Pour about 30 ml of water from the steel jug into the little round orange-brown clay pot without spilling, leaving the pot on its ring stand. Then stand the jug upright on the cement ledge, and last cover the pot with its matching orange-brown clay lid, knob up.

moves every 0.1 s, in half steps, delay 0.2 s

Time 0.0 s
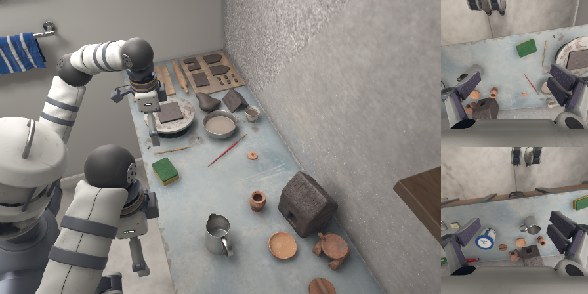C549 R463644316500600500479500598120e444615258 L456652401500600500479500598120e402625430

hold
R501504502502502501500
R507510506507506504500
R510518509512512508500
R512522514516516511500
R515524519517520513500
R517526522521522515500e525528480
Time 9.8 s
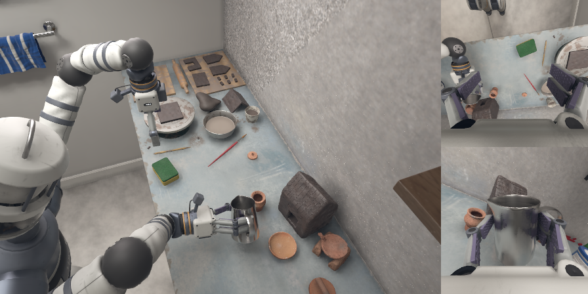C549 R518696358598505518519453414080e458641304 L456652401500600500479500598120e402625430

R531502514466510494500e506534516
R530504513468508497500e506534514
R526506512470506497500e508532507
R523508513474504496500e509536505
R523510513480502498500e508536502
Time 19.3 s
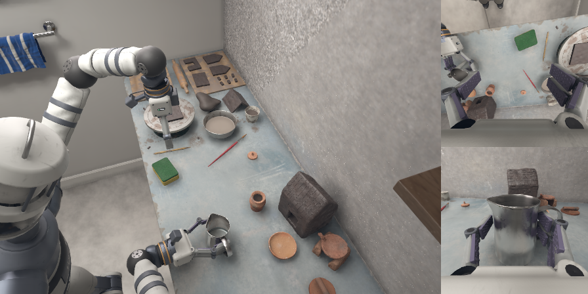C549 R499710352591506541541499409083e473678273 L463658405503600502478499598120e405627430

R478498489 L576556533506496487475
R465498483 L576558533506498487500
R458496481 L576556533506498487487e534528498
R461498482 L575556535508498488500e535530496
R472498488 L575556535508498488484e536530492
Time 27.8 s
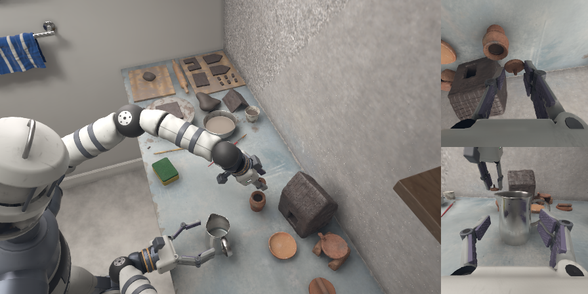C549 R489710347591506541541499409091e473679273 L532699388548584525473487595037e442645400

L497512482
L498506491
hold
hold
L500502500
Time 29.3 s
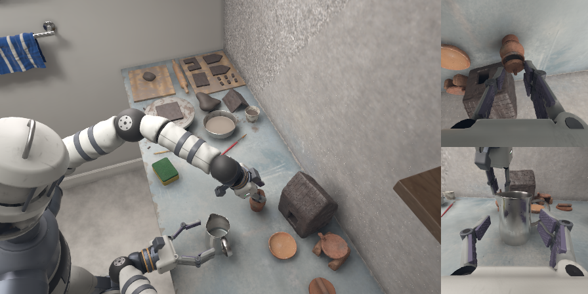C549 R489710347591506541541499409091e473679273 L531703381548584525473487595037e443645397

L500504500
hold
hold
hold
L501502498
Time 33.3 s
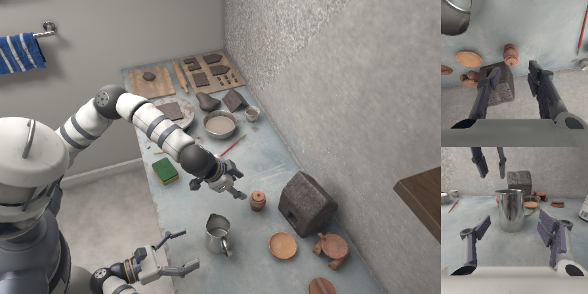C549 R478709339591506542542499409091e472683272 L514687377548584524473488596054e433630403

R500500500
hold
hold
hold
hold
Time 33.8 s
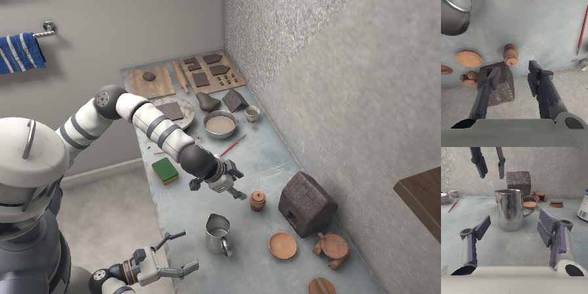C549 R478709339591506541541499409091e472684271 L514687377548584525473488596054e433630403

hold
hold
hold
hold
hold
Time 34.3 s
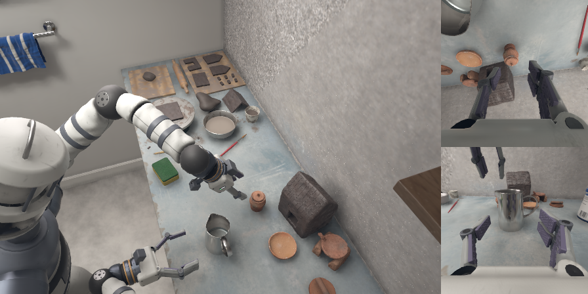C549 R478709339591506541541499409091e472684271 L514687377548584525473488596054e433630403

hold
hold
hold
hold
hold
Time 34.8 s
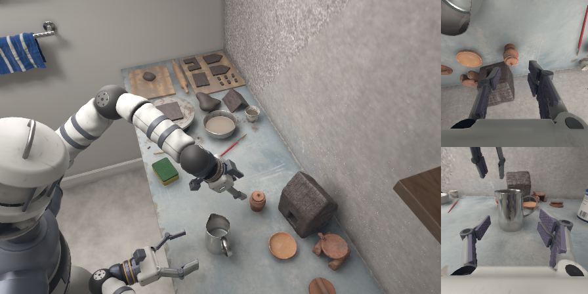C549 R478709339591506541541499409091e472684271 L514687377548584525473488596054e433630403

done
